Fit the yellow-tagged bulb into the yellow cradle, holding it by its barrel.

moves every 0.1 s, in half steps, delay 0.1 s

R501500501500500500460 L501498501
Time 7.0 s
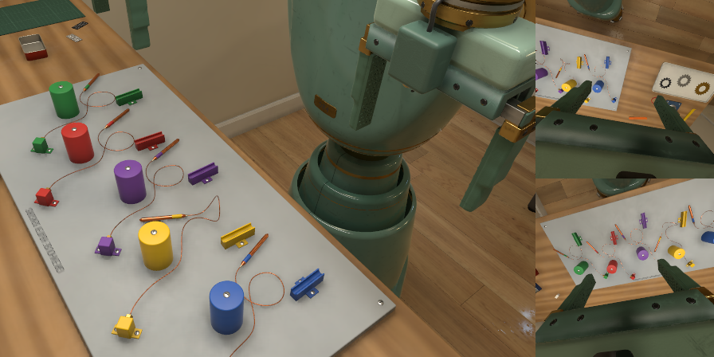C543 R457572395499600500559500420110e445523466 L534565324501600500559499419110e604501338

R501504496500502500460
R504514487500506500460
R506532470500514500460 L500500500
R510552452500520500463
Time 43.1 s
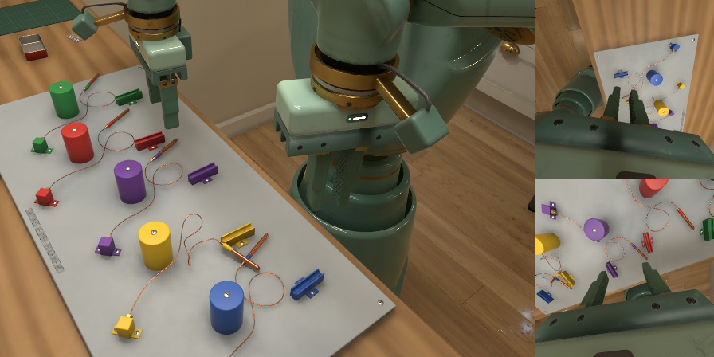C543 R468605394500600500456500590060e440553461 L518589333501600497400501497017e589525320

L474538514499604501500e474536487
L475538515497604500500e474540487
L474540517499606501500e476528491
L474538517499604501500e474508498
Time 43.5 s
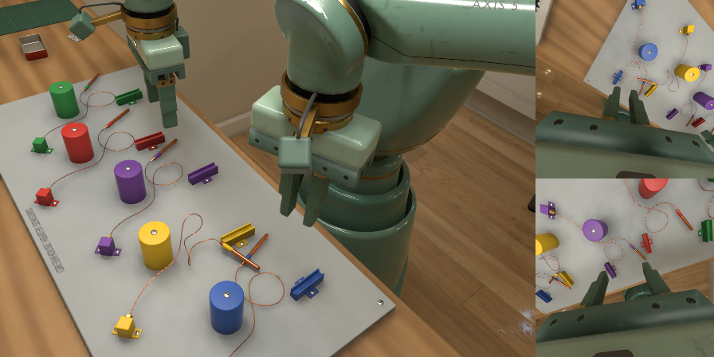C543 R467605394500600500455500590060e440553461 L513598336498600497427500569017e583533317

R501498501 L472538518499606501500e470494503
L472540518499604501500e468498503
R500498500 L474542517499602501500e472502501
L478550515500600503500e469516498
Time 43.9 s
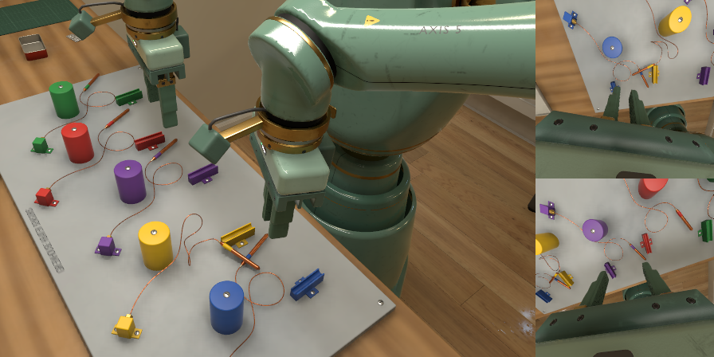C543 R467605394500600500455500590060e440553461 L507607340496600500497500600017e576532318

L485564510501590501500
L489576509500576500500e472538495
L494566503499552501500e476524499
L499542501499528501500e491520497
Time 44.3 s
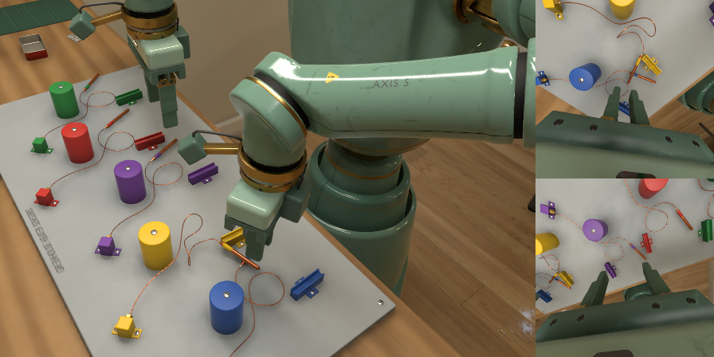C543 R467605394500600500455500590060e440553461 L504621342496600503551500586017e570539317

L501522501e497516497
L503508500500502500500e501504499
hold
hold
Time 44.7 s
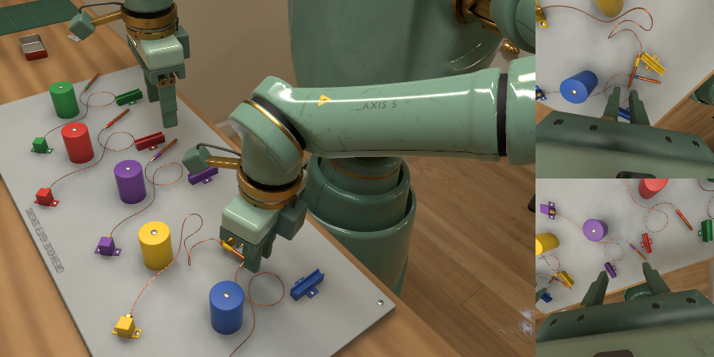C543 R467605394500600500455500590060e440553461 L504624342496600503555500583017e570541317

hold
hold
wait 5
L499510507
L501520514500502500500
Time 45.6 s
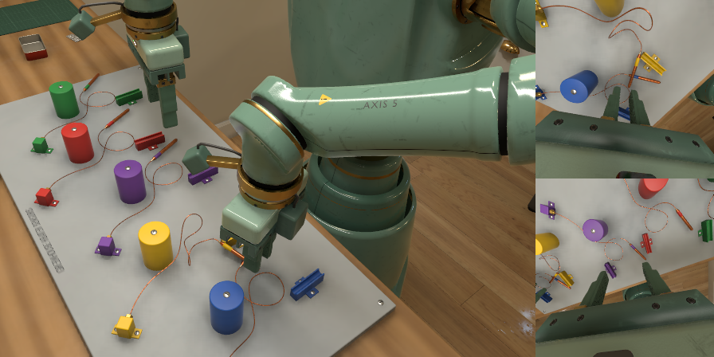C543 R467605394500600500455500590060e440553461 L504625342496600503555500584017e569541317

L501526514
L502528510500502500500e487506502
L502524507e490500502
L500516503e493496502
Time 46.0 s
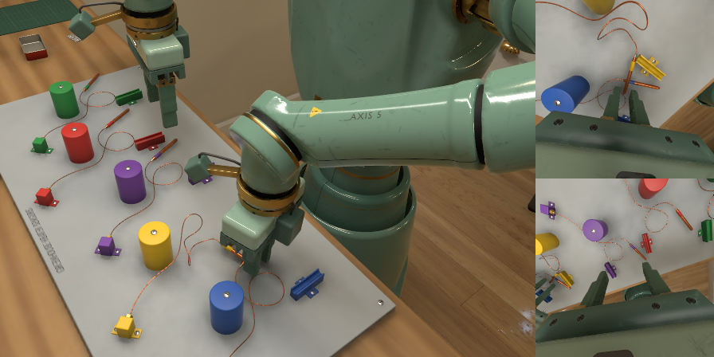C543 R467605394500600500455500590060e440553461 L504631345496600503556500583017e566542317

Le496494502
hold
hold
hold
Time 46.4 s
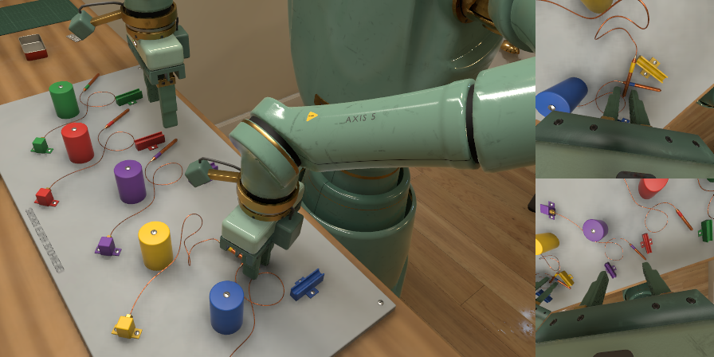C543 R467605394500600500455500590060e440553461 L504632345496600503556500583017e565542317

hold
L500502500497500497500
L501506499496500496500
hold
L501500501499500499500
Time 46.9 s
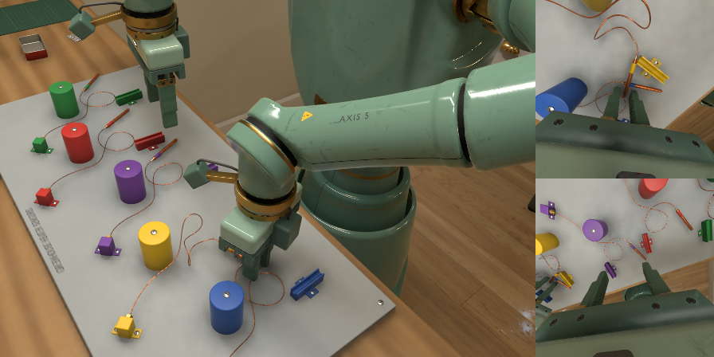C543 R467605394500600500455500590060e440553461 L504632345498600501556500583017e564541318

hold
hold
hold
L503500500501500499483
hold
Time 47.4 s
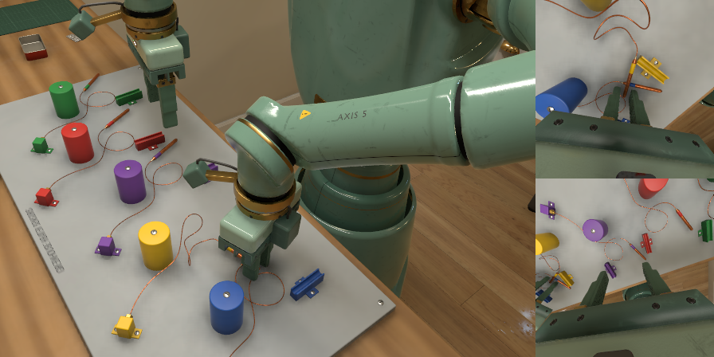C543 R467605394500600500455500590060e440553461 L504632345498600501556500583015e563541318

L500500500500500500500
hold
hold
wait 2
L503488508498490496500
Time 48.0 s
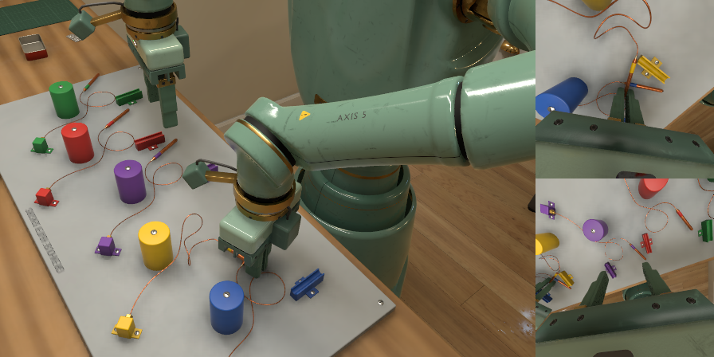C543 R467605394500600500455500590060e440553461 L504632344499600501556500583005e563541318

L506478514496480493500
L506476520494472492500
L506480522497466492500
L505488521498464493500
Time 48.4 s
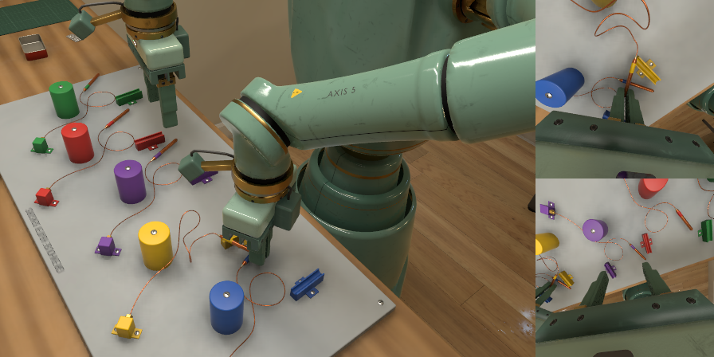C543 R467605394500600500455500590060e440553461 L506628348505600498539500592005e559536321

L505496518498464493500
L501498517498464490500e480502506
L498496514498464487500e484526499
L495496514500464489500e486536498
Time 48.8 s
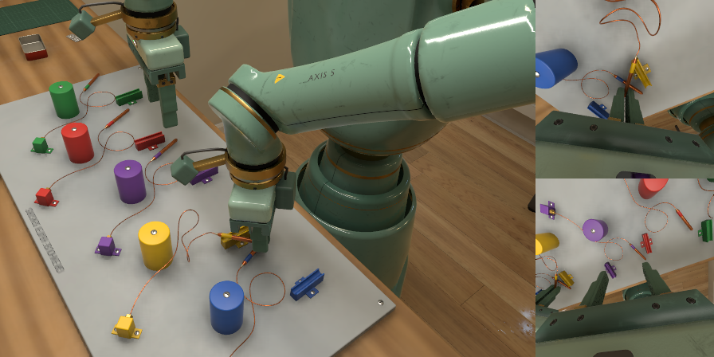C543 R467605394500600500455500590060e440553461 L506627351513599499512500599005e555536322

L493498513500464492500e493532496
L495498514500464494500e494526497
L494498516500462497500e497520497
L496498516501462499500e497506500
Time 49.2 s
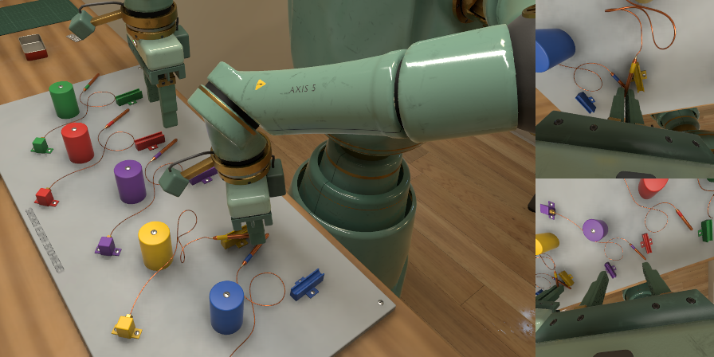C543 R467605394500600500455500590060e440553461 L504627355517598503485500599005e553542322

L502498515501462499500
L505498515501464496500e500502500
L506500514503468494500e503510497
L506500511504468493500e503510497
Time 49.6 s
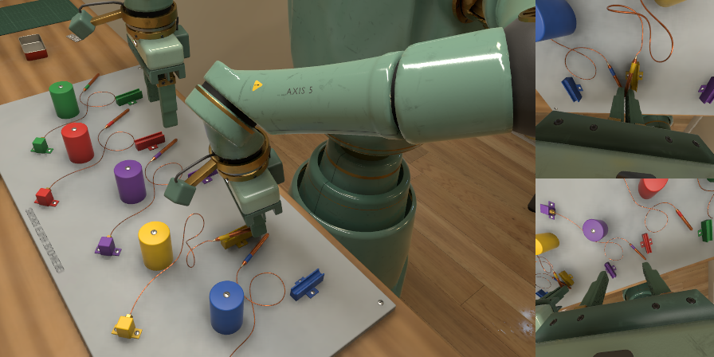C543 R467605394500600500455500590060e440553461 L505627358519598508459500591005e553542322

L505500510505470491500
L502498507503482494500
L500498503501494499500
hold
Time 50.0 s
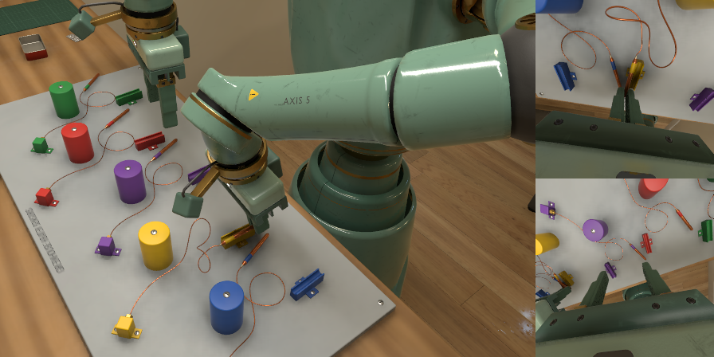C543 R467605394500600500455500590060e440553461 L505627359521597513446500584005e553543322

hold
L501500501
hold
hold
hold
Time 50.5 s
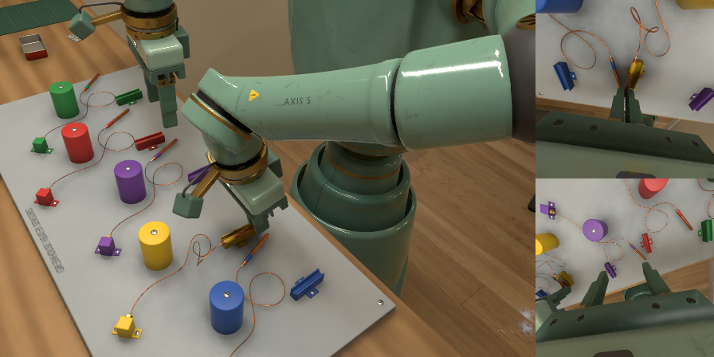C543 R467605394500600500455500590060e440553461 L505627359521597514446500584005e553543322

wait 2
L502500510497498503500
L502500518496498507500
L503504517496498507500
L502508513496498507500
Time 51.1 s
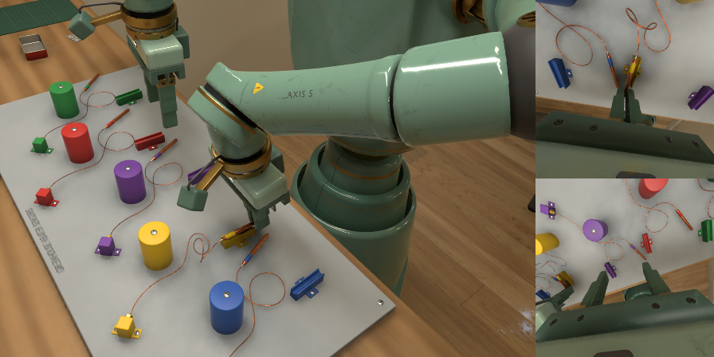C543 R467605394500600500455500590060e440553461 L506627362517598512445500584005e553542322

L500510506496500507500
L500510503495500506500
L501508501497500503500
hold
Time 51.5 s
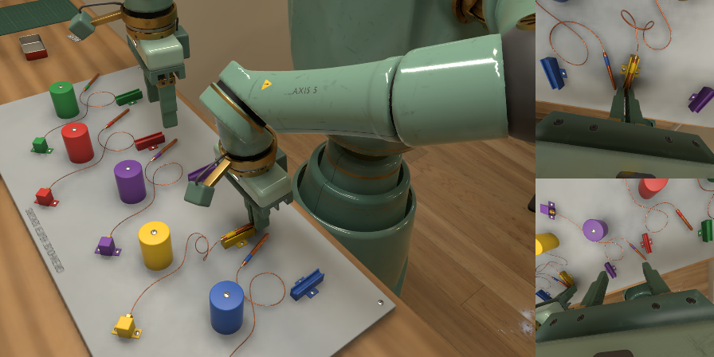C543 R467605394500600500455500590060e440553461 L506630363513599509445500584005e553543321

hold
hold
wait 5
L503500500500500500510
L503500500500500500505
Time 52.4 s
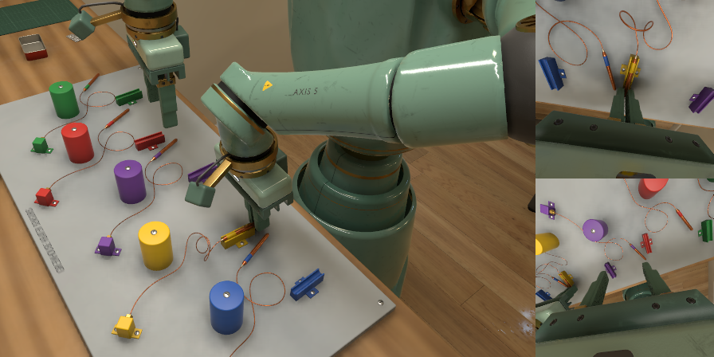C543 R467605394500600500455500590060e440553461 L506630362513599509445500584015e553543321

L501500501
hold
hold
hold
L500500500491500513500
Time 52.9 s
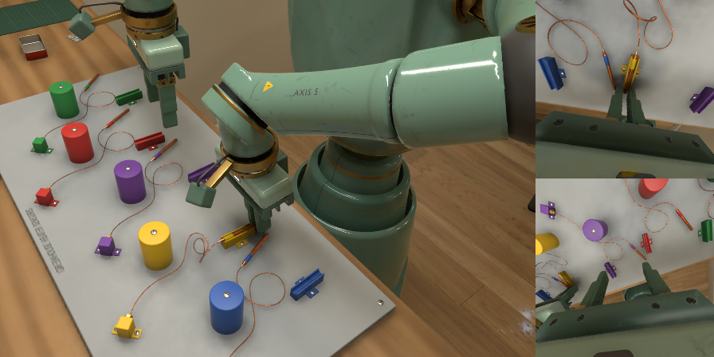C543 R467605394500600500455500590060e440553461 L506630363513599509445500584010e553543321

L500502500483500525500
L500500500478500529500e518496492
L500500500480500528500
L500500500489500517500
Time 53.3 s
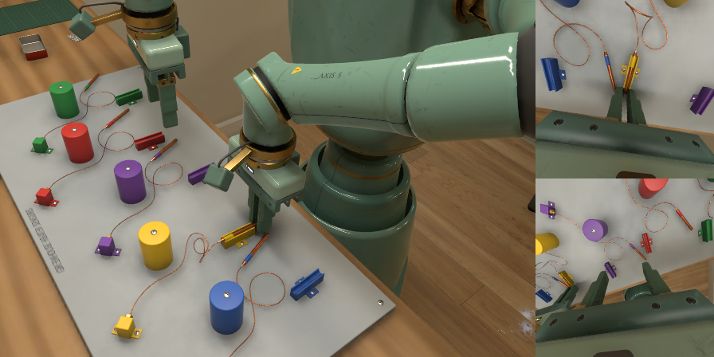C543 R467605394500600500455500590060e440553461 L506630362494600495445501584010e556542320

hold
hold
L499498501500500500491
hold
L501498501
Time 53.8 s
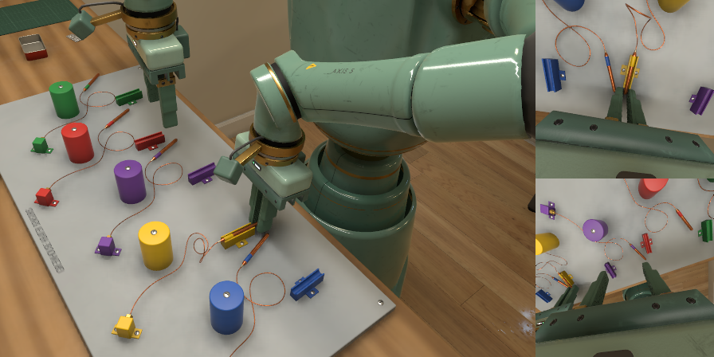C543 R467605394500600500455500590060e440553461 L506630363491599494445500584010e557542320

hold
hold
L500500500
hold
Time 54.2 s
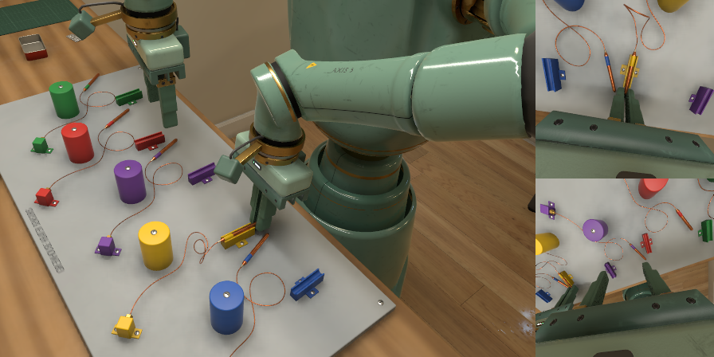C543 R467605394500600500455500590060e440553461 L506630363491599494445500584005e557542320

hold
L501498501501500499500
L501494501507500490500
L503490500513502480500
L504486498516506474500
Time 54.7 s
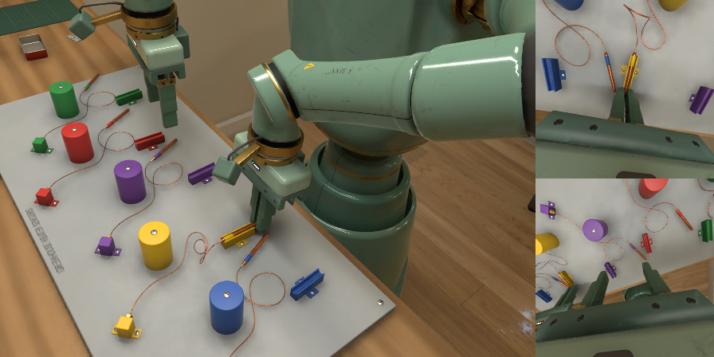C543 R467605394500600500455500590060e440553461 L506630363496600498445500584005e556541320

L506482497517512472500
L507482493516518474500
L508486491512522478500e487506505
L505492494507516487500e493510502
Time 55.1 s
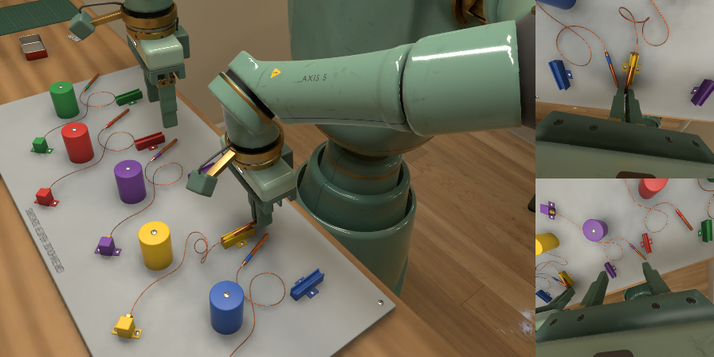C543 R467605394500600500455500590060e440553461 L507626361516598508455500589005e554541322

L501498499501504496500
L499506504496490507500
L496512510489480517500
L496514510485480525500
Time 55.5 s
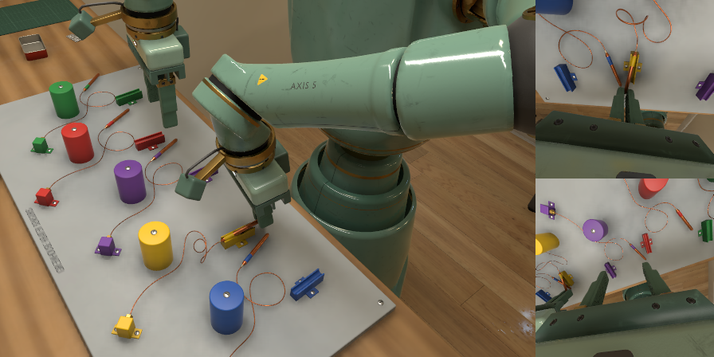C543 R467605394500600500455500590060e440553461 L507627361516598508454500589005e554541321

L495514509485484525500
L496512504487490523500
L499510501489496520500
L500506500
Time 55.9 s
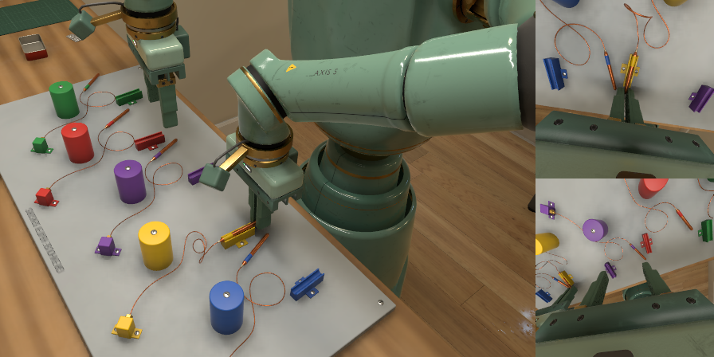C543 R467605394500600500455500590060e440553461 L506630363498600498445500584005e556541321

L501502501497500503510
L501500501500500500505
L500500500500500500500
L500498500
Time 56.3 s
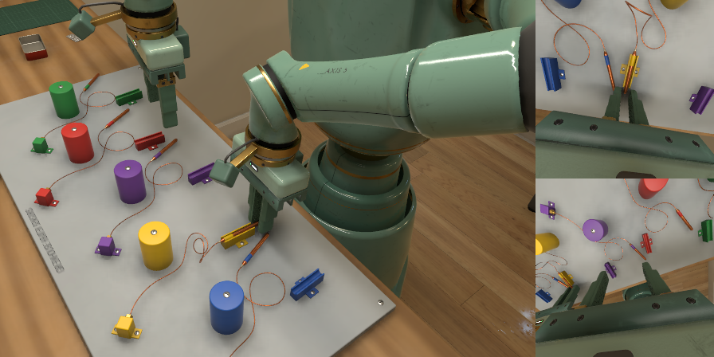C543 R467605394500600500455500590060e440553461 L506630363495600497445500584009e556541320

hold
hold
hold
hold
L501500499492500512500e504508498
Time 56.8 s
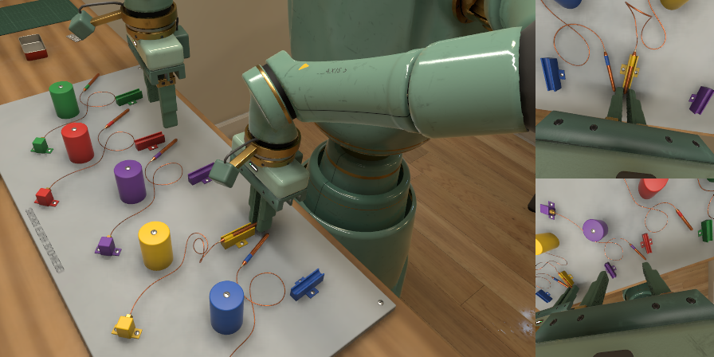C543 R467605394500600500455500590060e440553461 L506630363495600497445500584009e556541321

L500500500485500519491
L500500500489500515500
hold
hold
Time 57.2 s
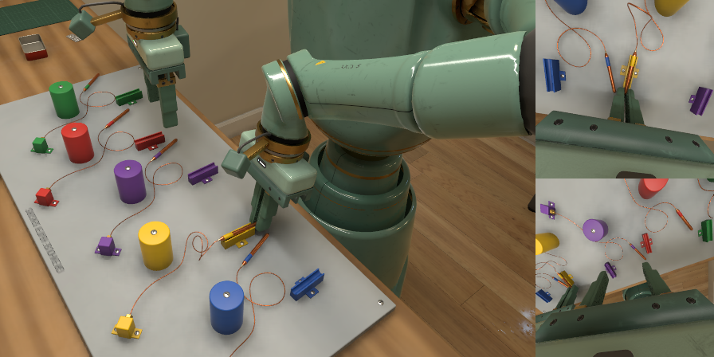C543 R467605394500600500455500590060e440553461 L506630362486598490445500584005e557542320

L501498501501500499500
L503492503508500488500
L503486503516502477500
L503482500520506470500
